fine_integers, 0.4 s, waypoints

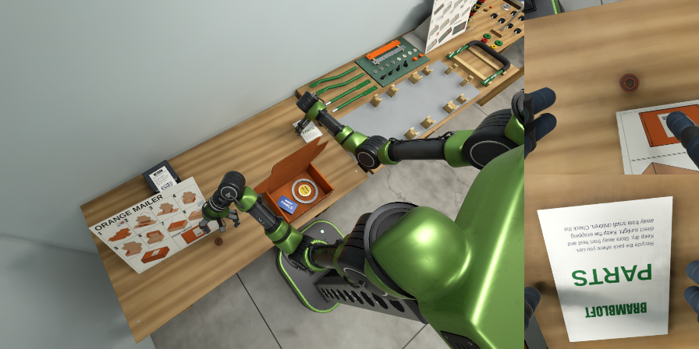R 614 -231 849, 0 1 -100, 10 99 1, 120, tips 0 -69 146, 12 68 146, -12 68 147. L 405 420 981, -24 8 -97, 31 95 0, 91, tips 0 55 145, 12 -53 146, -12 -54 146. Base. Camera 188 445 1885, 30 -28 -91, -59 -81 5
61401,-23132,84900,-1575,-31372,-128,12024,0,-6914,14557,1152,6807,14640,-1151,6832,14682,40507,42033,98111,-4579,-28492,-611,9099,0,5466,14493,1152,-5335,14630,-1151,-5352,14636,0,0,0

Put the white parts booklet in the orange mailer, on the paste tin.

61397,-23105,82881,-1565,-31415,-157,12010,0,-6872,14553,1151,6712,14637,-1151,6825,14689,40483,42038,98114,-4578,-28487,-609,9125,0,5464,14486,1152,-5398,14622,-1151,-5415,14628,9,-3,-2
